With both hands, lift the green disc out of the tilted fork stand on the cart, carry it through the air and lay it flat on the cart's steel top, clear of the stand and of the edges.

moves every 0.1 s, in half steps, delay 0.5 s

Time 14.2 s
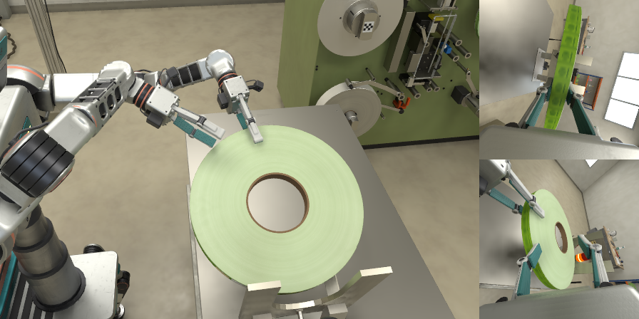C543 R488666446584550480530425441088e412628378 L514684468538539416507408460030e418697548

R587570427498508527500
R585576436496510523500
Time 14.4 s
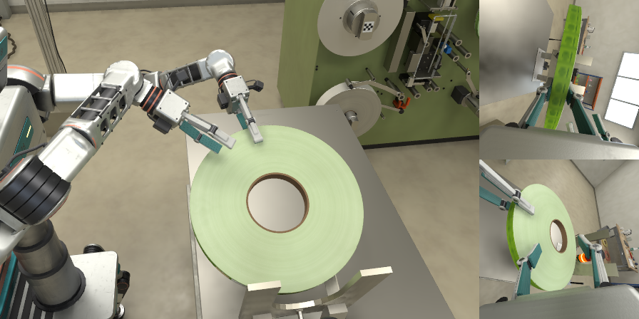C543 R495665437580559486539432438088e414632367 L514684468538539416507409460030e418697548

R578576447495512519500
R566568459494512515500
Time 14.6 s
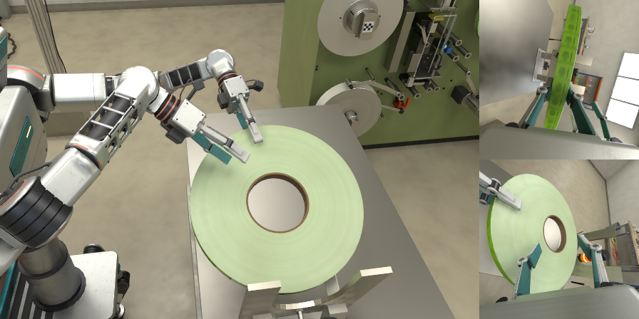C543 R502668429574566487545437437088e416637363 L514684468538540416508409460030e418697548

R554558469494510511500
R535540480495508507500
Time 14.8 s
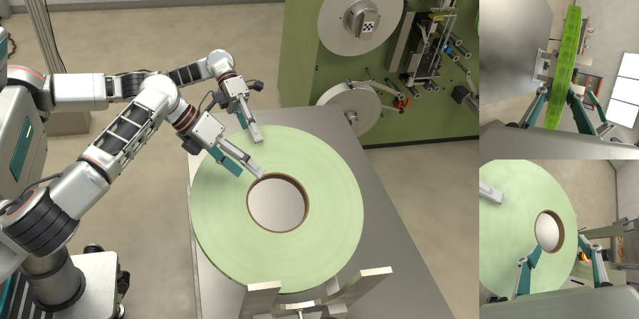C543 R510674422567572486550441436088e419641363 L514684468538540416508409460030e418697548

hold
R504506497
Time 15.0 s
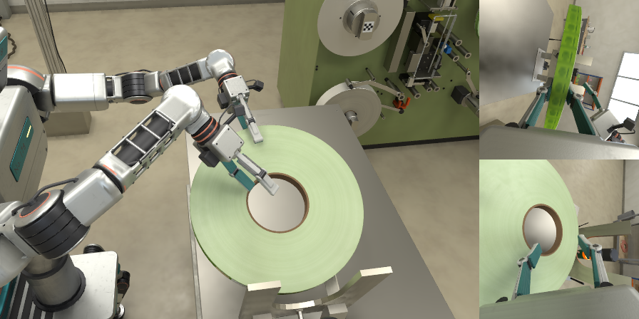C543 R517681417562577483551444435088e422644365 L514684468538540416507409460030e418697548

R498498500
hold
